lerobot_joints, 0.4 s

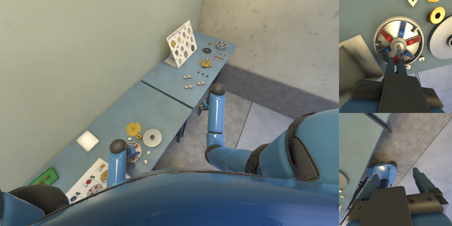R joints 15 11 104 0 -115 -15, 475 -324 179, 0 0 -100, 0 -100 0, 94. L joints -4 -23 120 0 -98 21, 293 199 83, -1 0 -100, 28 -96 0, 11. Torso joints 845. Base. Camera 96 -11 895, 50 -8 -86, -17 -99 0
{"right_j1.pos": 15.3, "right_j2.pos": 11.0, "right_j3.pos": 104.3, "right_j4.pos": 0.0, "right_j5.pos": -115.2, "right_j6.pos": -15.3, "right_grip.pos": 100, "left_j1.pos": -4.4, "left_j2.pos": -22.5, "left_j3.pos": 120.3, "left_j4.pos": 0.2, "left_j5.pos": -98.1, "left_j6.pos": 20.6, "left_grip.pos": 11, "t1.pos": 845.0, "forward.pos": 0.0, "left.pos": 0.0, "turn_left.pos": 0.0}

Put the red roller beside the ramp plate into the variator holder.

{"right_j1.pos": 15.3, "right_j2.pos": 11.0, "right_j3.pos": 104.3, "right_j4.pos": 0.0, "right_j5.pos": -115.2, "right_j6.pos": -15.3, "right_grip.pos": 100, "left_j1.pos": -4.2, "left_j2.pos": -22.8, "left_j3.pos": 118.8, "left_j4.pos": 0.2, "left_j5.pos": -95.9, "left_j6.pos": 20.4, "left_grip.pos": 0, "t1.pos": 845.0, "forward.pos": 0.0, "left.pos": 0.1, "turn_left.pos": 0.0}
